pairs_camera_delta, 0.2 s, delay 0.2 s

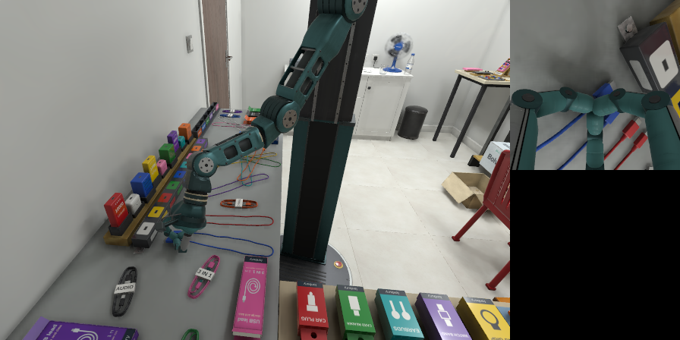R -225 197 748, -48 70 52, -29 -69 66, 1, tips 0 -10 136, 5 3 135, -9 5 136. Base. Camera 580, 1 -85 -53

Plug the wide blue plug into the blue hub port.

position x=+0 y=-11 z=-8 rotation rx=-0.1 ry=-0.1 rz=+0.1 grip=-1 thumb thumb_x=+0 thumb_y=+5 thumb_z=-3 index index_x=-4 index_y=-2 index_z=-2 middle middle_x=+6 middle_y=-3 middle_z=-4 | base forward=+0 left=+0 turn_left=+0.0
